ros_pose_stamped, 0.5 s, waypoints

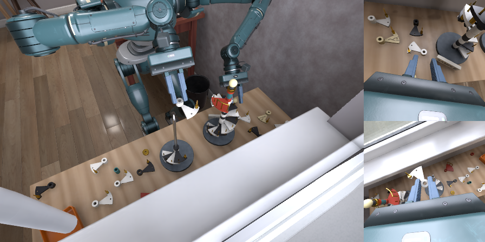R 546 -140 305, 69 -17 -71, -24 -97 0, 18. L 510 166 63, 68 -22 -70, -31 -95 0, 32. Base. Camera 833 -307 677, -49 29 -82, 53 85 -1
right_pose: {position: {x: 0.5456, y: -0.1403, z: 0.3046}, orientation: {x: 0.917, y: -0.112, z: 0.381, w: 0.044}}
right_gripper: {position: 0.0182}
left_pose: {position: {x: 0.5103, y: 0.1660, z: 0.0630}, orientation: {x: 0.910, y: -0.147, z: 0.382, w: 0.059}}
left_gripper: {position: 0.0322}
base: {forward: 0.0000, left: 0.0000, turn_left: 0.000}

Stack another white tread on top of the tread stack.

right_pose: {position: {x: 0.5630, y: -0.1687, z: 0.2963}, orientation: {x: 0.917, y: -0.111, z: 0.381, w: 0.044}}
right_gripper: {position: 0.0002}
left_pose: {position: {x: 0.5468, y: 0.1548, z: 0.0323}, orientation: {x: 0.911, y: -0.142, z: 0.383, w: 0.057}}
base: {forward: -0.0002, left: -0.0002, turn_left: 0.000}
